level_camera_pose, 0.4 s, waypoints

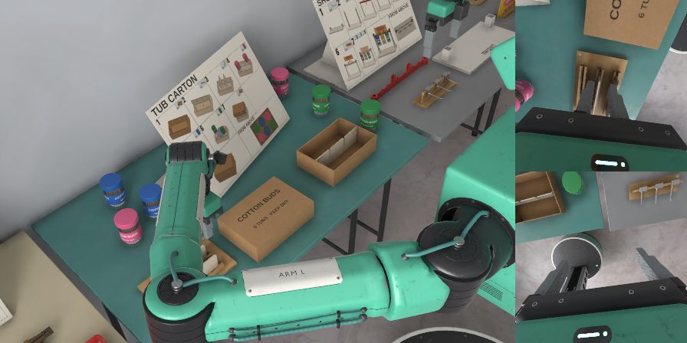R 406 718 1199, 0 100 0, 71 0 71, 110. L -181 917 800, 1 100 0, 71 0 -70, 24. Base. Camera 1028, -4 68 73, 100 7 0
R601680550500600500571500571110 L455729450501600500571500430024 B500500500

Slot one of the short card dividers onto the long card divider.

L446733442500600500571499430024
